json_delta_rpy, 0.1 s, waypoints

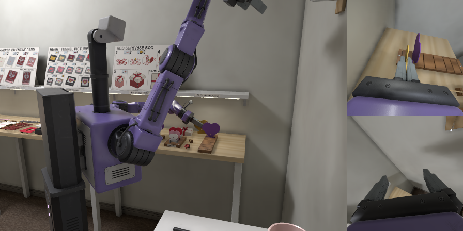R 548 -277 673, 89 -11 -44, -25 -93 -27, 94. L 736 218 82, 56 -67 -49, -77 -63 -2, 5. Base. Camera -241 -913 496, 55 80 -23, 83 -56 0

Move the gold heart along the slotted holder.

{"right": {"position": {"x": -0.1, "y": 0.4, "z": 0.8}}, "left": {"position": {"x": -74.7, "y": 15.5, "z": 9.7}, "rotation": {"roll": 1.5, "pitch": 1.7, "yaw": -0.5}, "grip": 0.00}}
